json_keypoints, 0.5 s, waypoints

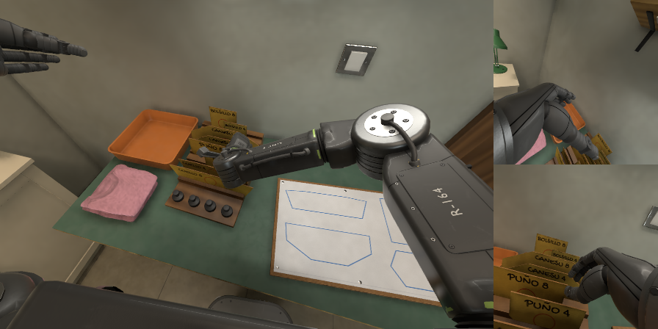R 555 126 1001, 43 36 -83, 89 -35 31, 15, tips 13 25 104, 20 52 105, 5 53 105, -9 34 56, -18 32 50. L 402 327 1348, 77 -45 -46, -45 -89 11, 81, tips 13 10 103, 18 -89 104, 3 -89 105, -11 -90 102, -24 -88 86. Base. Camera 128 14 1472, 61 9 -79, 15 -99 0
{"right": {"points": [503.7, 83.4, 1100.8, 539.9, 132.5, 996.0, 570.8, 120.4, 1006.9], "thumb": [12.8, 24.5, 104.2], "index": [19.7, 51.6, 105.2], "middle": [5.4, 52.5, 105.0], "ring": [-8.6, 33.6, 55.7], "little": [-17.5, 32.5, 50.4]}, "left": {"points": [310.5, 380.2, 1403.7, 379.7, 282.0, 1353.7, 425.0, 371.1, 1342.6], "thumb": [12.6, 10.3, 103.3], "index": [17.8, -89.0, 104.3], "middle": [3.3, -89.5, 105.3], "ring": [-10.6, -90.1, 102.1], "little": [-23.6, -87.9, 85.7]}, "base": [0.0, 0.0, 0.000]}

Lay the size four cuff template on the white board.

{"right": {"points": [503.7, 83.6, 1090.6, 541.0, 132.2, 986.2, 569.6, 121.1, 996.2], "thumb": [13.1, 25.8, 104.3], "index": [19.8, 52.3, 105.1], "middle": [5.4, 52.3, 105.1], "ring": [-8.5, 33.6, 55.7], "little": [-17.9, 33.1, 50.3]}, "left": {"points": [310.4, 379.9, 1403.7, 379.6, 281.7, 1353.7, 424.9, 370.8, 1342.7]}, "base": [0.0, 0.1, 0.000]}
